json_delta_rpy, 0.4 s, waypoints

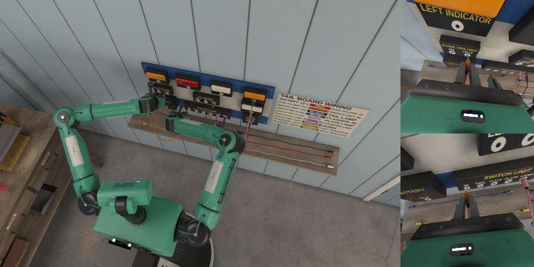R 697 30 202, 71 0 -70, 0 -100 1, 11. L 705 150 323, 71 0 -71, -1 -100 -1, 11. Base. Camera -94 -419 1713, 41 19 -89, 28 -96 -8

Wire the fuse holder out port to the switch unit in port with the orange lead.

{"right": {"position": {"x": 10.1, "y": -0.3, "z": -30.0}, "rotation": {"roll": 0.3, "pitch": -1.0, "yaw": 1.0}, "grip": 0.00}, "left": {"position": {"x": 9.3, "y": -0.9, "z": -30.0}, "rotation": {"roll": -0.1, "pitch": -0.8, "yaw": 0.3}, "grip": 0.00}}
